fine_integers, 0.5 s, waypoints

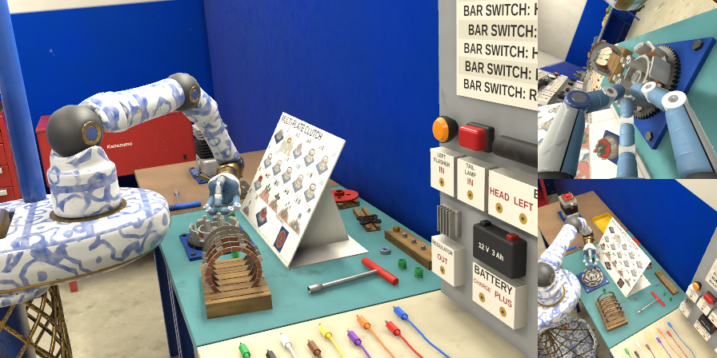R 365 148 868, -37 -91 -18, 5 17 -98, 9, tips 0 -12 146, 11 6 147, -11 6 147. Base. Camera 115 -1289 1355, 25 93 -28, 95 -28 -9
36467,14833,86812,-4036,-21980,18268,883,0,-1222,14633,1092,631,14682,-1094,586,14655,0,0,0

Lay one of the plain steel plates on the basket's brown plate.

36153,11073,90192,-3820,-24381,15614,1366,0,-1522,14633,1291,732,14682,-1295,786,14655,15,48,1
